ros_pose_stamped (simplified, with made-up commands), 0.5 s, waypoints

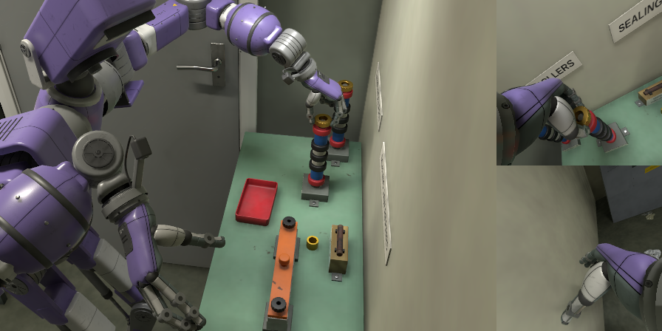R 397 -376 1258, 85 7 -52, -7 -97 -25, 96, tips 15 -12 123, 21 106 124, 4 106 125, -13 107 122. L 545 341 1033, -1 0 -100, -100 -9 1, 36, tips 16 -20 125, 24 -71 126, 6 -71 125, -10 -41 58. Base. Camera 519 -823 1852, -11 75 -65, 99 15 0
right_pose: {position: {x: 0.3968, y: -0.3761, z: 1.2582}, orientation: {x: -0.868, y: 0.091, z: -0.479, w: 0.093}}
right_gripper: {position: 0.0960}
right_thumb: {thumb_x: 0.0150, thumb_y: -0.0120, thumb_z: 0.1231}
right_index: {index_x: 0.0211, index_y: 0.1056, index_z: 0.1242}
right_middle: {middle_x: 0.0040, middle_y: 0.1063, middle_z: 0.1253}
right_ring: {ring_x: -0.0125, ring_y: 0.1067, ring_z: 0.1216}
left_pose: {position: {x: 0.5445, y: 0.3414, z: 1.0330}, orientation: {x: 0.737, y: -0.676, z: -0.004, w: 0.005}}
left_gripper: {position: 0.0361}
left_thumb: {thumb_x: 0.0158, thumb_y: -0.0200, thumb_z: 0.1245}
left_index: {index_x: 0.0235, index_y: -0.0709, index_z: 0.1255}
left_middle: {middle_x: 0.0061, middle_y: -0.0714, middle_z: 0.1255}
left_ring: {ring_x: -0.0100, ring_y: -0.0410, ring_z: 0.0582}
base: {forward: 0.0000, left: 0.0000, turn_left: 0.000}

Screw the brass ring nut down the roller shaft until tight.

right_pose: {position: {x: 0.3968, y: -0.3762, z: 1.2579}, orientation: {x: -0.868, y: 0.092, z: -0.479, w: 0.093}}
left_pose: {position: {x: 0.5451, y: 0.3429, z: 1.0340}, orientation: {x: 0.426, y: -0.905, z: 0.001, w: 0.003}}
left_gripper: {position: 0.0373}
left_thumb: {thumb_x: 0.0156, thumb_y: -0.0189, thumb_z: 0.1245}
left_index: {index_x: 0.0235, index_y: -0.0723, index_z: 0.1254}
left_middle: {middle_x: 0.0061, middle_y: -0.0726, middle_z: 0.1255}
left_ring: {ring_x: -0.0100, ring_y: -0.0413, ring_z: 0.0584}
base: {forward: -0.0001, left: 0.0002, turn_left: 0.000}
